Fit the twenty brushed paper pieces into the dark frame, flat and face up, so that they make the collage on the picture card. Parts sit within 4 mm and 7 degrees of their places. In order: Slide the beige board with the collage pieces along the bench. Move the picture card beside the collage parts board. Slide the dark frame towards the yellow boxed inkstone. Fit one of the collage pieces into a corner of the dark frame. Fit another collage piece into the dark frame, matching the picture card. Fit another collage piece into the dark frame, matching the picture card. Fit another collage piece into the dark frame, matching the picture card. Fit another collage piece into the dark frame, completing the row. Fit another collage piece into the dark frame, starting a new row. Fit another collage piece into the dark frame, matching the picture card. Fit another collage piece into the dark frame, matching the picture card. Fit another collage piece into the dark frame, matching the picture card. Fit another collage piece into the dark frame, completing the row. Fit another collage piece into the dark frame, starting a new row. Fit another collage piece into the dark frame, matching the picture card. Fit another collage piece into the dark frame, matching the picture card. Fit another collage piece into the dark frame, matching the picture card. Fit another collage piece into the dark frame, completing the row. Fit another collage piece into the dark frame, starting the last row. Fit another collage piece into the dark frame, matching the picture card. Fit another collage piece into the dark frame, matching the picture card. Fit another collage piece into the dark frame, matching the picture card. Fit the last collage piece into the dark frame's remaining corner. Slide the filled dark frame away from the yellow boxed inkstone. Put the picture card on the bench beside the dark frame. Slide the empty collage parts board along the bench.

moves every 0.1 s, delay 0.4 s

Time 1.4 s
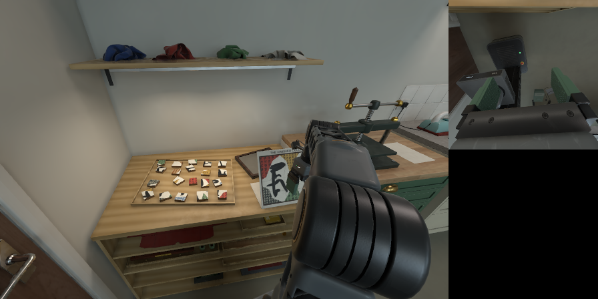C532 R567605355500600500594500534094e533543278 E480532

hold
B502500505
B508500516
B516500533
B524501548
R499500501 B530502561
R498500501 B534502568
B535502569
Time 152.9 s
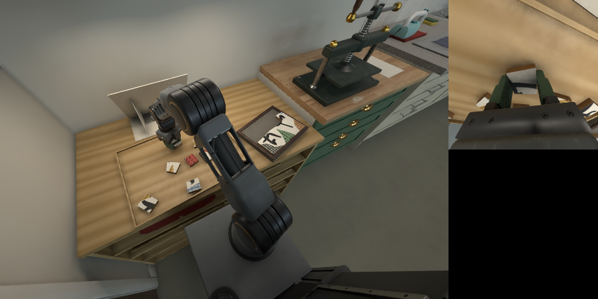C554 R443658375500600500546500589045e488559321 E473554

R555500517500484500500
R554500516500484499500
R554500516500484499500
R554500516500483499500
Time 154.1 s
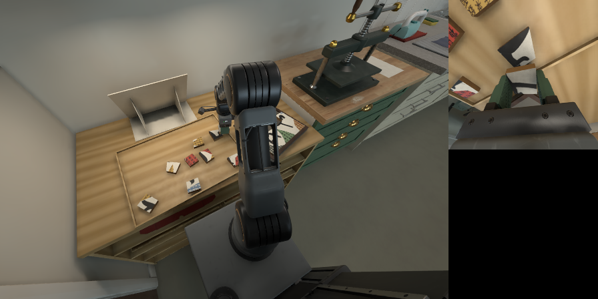C554 R509654394499600500478500597045e518553327 E473554

R554500516501483499500
R553500516500483499500
R554500516500484500500
R552501516500485500500
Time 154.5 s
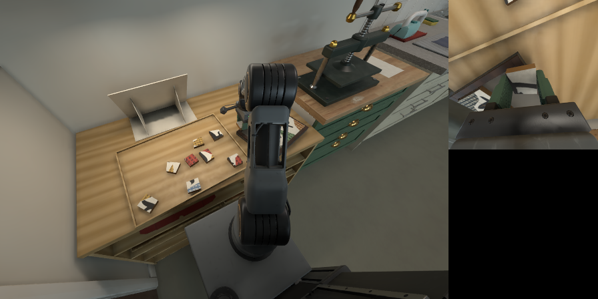C554 R529654401499600500458500591045e528557331 E473554

R547502514500486499500
R536505511501489499500
R524507507501492500500
R511505504
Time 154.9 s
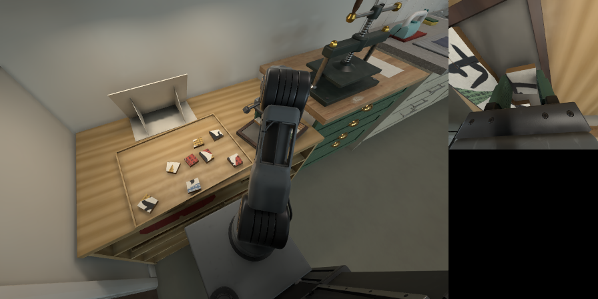C554 R552654407499600500437500578045e538564336 E473554

R503502501
R499500500500500499500
hold
hold
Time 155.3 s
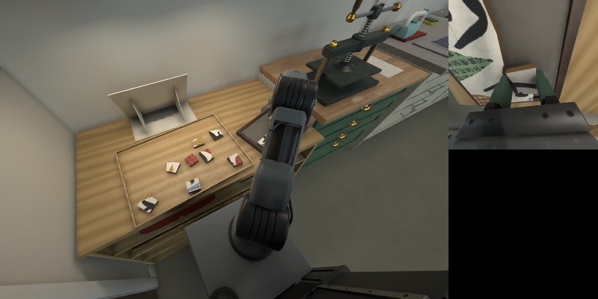C554 R566657412499600500426500567045e544569339 E473554

R500500500
hold
hold
R500504499
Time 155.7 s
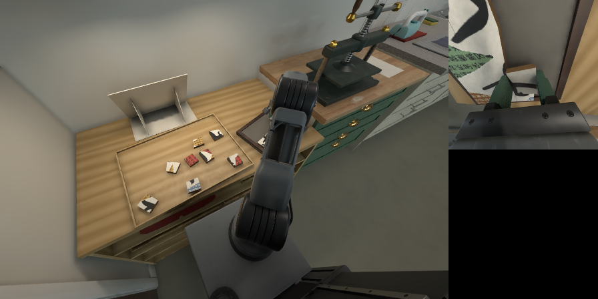C554 R566657412500600500426500567045e544569339 E473554

R500507499
R501508500500499500500
R501506500
R502503500
R503501500
hold
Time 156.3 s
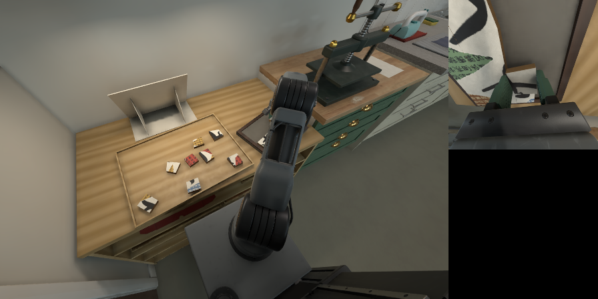C554 R567659412500600500425500567045e544570340 E473554

hold
hold
R502500500500500500505
hold
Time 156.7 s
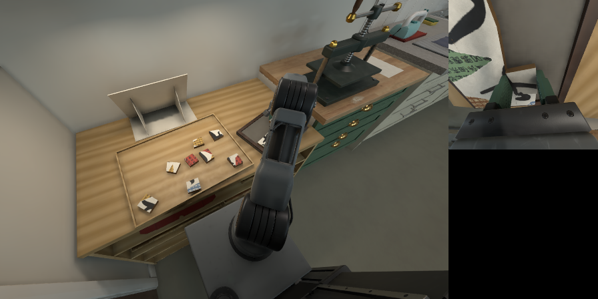C554 R567660412500600500425500566045e544571340 E473554

hold
hold
hold
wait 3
R499492500
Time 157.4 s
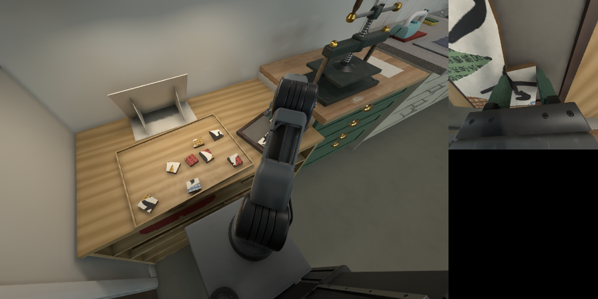C554 R568660412500600500425500566050e544571340 E473554

R497484499500501500508
R486484492500503500500
R472491485500506500500
R460495479500509500500
R455498475500511500500
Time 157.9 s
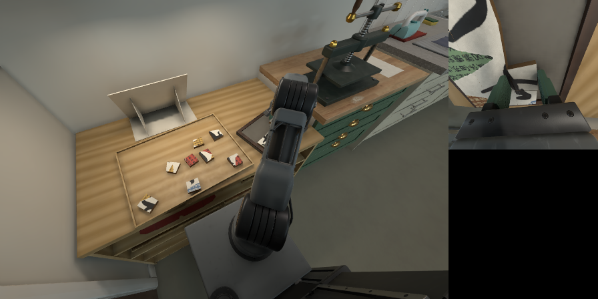C554 R567658412500600500425500567050e544569339 E473554

R453500474500511500500
R452500473500511501500
R452500473499511501500
R451500473499511500500
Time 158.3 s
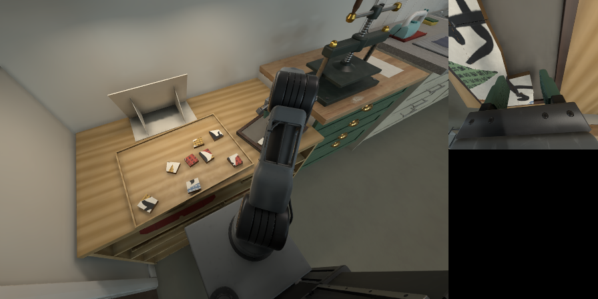C554 R554654404500600500433500574058e536559332 E473554

R451500474500511500500
R451500474500511501500
R452500474499511501500
R452500474499511500500
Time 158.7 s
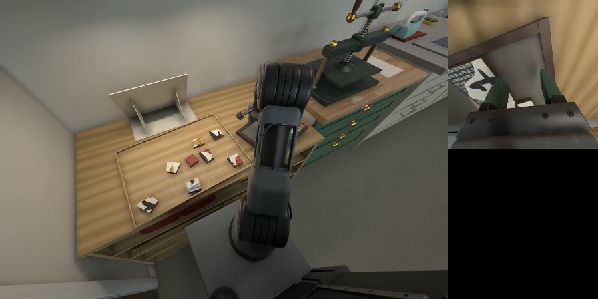C554 R531654391500600500448500585058e527551325 E473554

R452500474500511500500
R452500474500510501500
R452500474500510501500
R451500474500511501500
